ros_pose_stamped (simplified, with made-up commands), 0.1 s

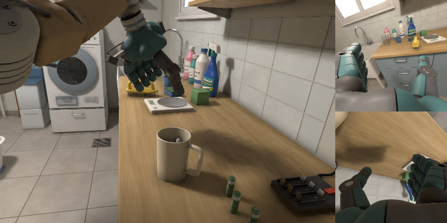R 530 -464 1084, 47 -15 -87, 28 96 -1, 116, tips 0 -73 181, 43 69 184, 14 69 184, -14 69 184, -43 69 184. L 619 263 1072, 83 -55 -7, -55 -80 -23, 156, tips 0 97 180, 43 -93 183, 14 -93 183, -14 -93 183, -43 -93 183. Camera -14 -841 1247, 78 50 -36, 55 -83 4
right_pose: {position: {x: 0.5304, y: -0.4635, z: 1.0843}, orientation: {x: 0.134, y: 0.957, z: -0.041, w: 0.252}}
right_gripper: {position: 0.1160}
right_thumb: {thumb_x: 0.0000, thumb_y: -0.0730, thumb_z: 0.1807}
right_index: {index_x: 0.0427, index_y: 0.0688, index_z: 0.1837}
right_middle: {middle_x: 0.0142, middle_y: 0.0688, middle_z: 0.1837}
right_ring: {ring_x: -0.0142, ring_y: 0.0688, ring_z: 0.1837}
right_little: {little_x: -0.0427, little_y: 0.0688, little_z: 0.1837}
left_pose: {position: {x: 0.6194, y: 0.2627, z: 1.0725}, orientation: {x: 0.672, y: -0.290, z: 0.671, w: 0.117}}
left_gripper: {position: 0.1564}
left_thumb: {thumb_x: 0.0000, thumb_y: 0.0966, thumb_z: 0.1802}
left_index: {index_x: 0.0427, index_y: -0.0934, index_z: 0.1834}
left_middle: {middle_x: 0.0142, middle_y: -0.0934, middle_z: 0.1834}
left_ring: {ring_x: -0.0142, ring_y: -0.0934, ring_z: 0.1834}
left_little: {little_x: -0.0427, little_y: -0.0934, little_z: 0.1834}

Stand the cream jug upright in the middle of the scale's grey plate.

right_pose: {position: {x: 0.4923, y: -0.4970, z: 1.0884}, orientation: {x: 0.200, y: 0.946, z: -0.058, w: 0.248}}
right_gripper: {position: 0.1134}
right_thumb: {thumb_x: 0.0000, thumb_y: -0.0680, thumb_z: 0.1807}
right_index: {index_x: 0.0427, index_y: 0.0678, index_z: 0.1837}
right_middle: {middle_x: 0.0142, middle_y: 0.0678, middle_z: 0.1837}
right_ring: {ring_x: -0.0142, ring_y: 0.0678, ring_z: 0.1837}
right_little: {little_x: -0.0427, little_y: 0.0678, little_z: 0.1837}
left_pose: {position: {x: 0.6195, y: 0.2626, z: 1.0726}, orientation: {x: 0.672, y: -0.289, z: 0.672, w: 0.116}}
